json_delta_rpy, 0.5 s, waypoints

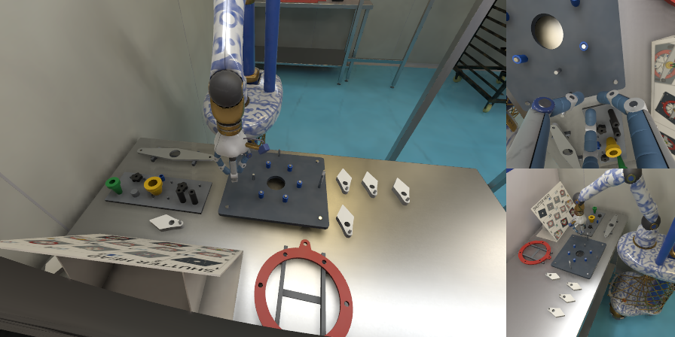R 495 112 126, 4 0 -100, 73 -68 3, 23, tips 0 -20 146, 17 10 147, -17 10 146. Base. Camera 924 245 620, -67 -12 -73, -16 99 -1

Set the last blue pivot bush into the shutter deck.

{"arm": {"position": {"x": -14.4, "y": -126.7, "z": -7.7}, "rotation": {"roll": -4.0, "pitch": -1.1, "yaw": 13.0}, "thumb": {"thumb_x": 0.0, "thumb_y": -0.1, "thumb_z": 0.0}, "index": {"index_x": -0.5, "index_y": -0.1, "index_z": 0.1}, "middle": {"middle_x": 0.5, "middle_y": 0.2, "middle_z": -0.1}}, "base": {"forward": -0.1, "left": 0.2, "turn_left": 0.0}}
